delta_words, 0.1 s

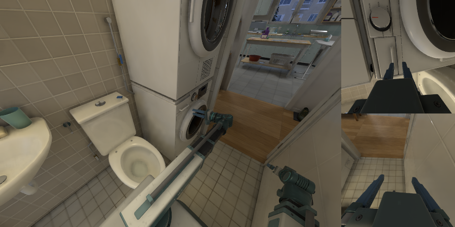R 594 643 287, 49 71 50, 71 0 -70, 80. L 178 532 671, -70 24 67, 19 97 -16, 22. Camera 1295, 0 63 78, 100 0 0

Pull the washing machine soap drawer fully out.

R right 0 tipaway 0 L left 10 up 1 away 8 tipaway 0
